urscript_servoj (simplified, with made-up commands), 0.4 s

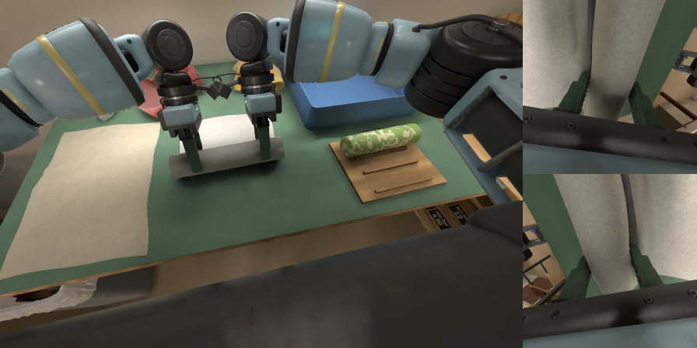R joints 125 18 -94 77 117 -101 -29, 492 -77 41, -48 0 -88, 88 -1 -48, 52. L joints 122 16 -90 76 114 -103 -28, 491 69 40, -48 0 -88, -88 0 48, 52. Torso joints 302. Base. Head -12 58. Camera 214 -14 388, 52 -11 -85, -21 -98 0
right: servoj([2.1815, 0.3120, -1.6419, 1.3439, 2.0362, -1.7624, -0.5011])
right: rq_move(134)
left: servoj([2.1340, 0.2878, -1.5719, 1.3260, 1.9876, -1.8062, -0.4867])
left: rq_move(134)
set_torso([0.302])
set_base([0.000, 0.000, 0.0000])
set_head([-0.2104, 1.0108])

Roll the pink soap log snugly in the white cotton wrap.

right: servoj([2.2302, 0.3735, -1.6341, 1.5214, 1.9344, -1.6660, -0.3963])
right: rq_move(140)
left: servoj([2.1795, 0.3488, -1.5620, 1.5084, 1.8898, -1.7194, -0.3932])
left: rq_move(140)
set_head([-0.2094, 1.0095])
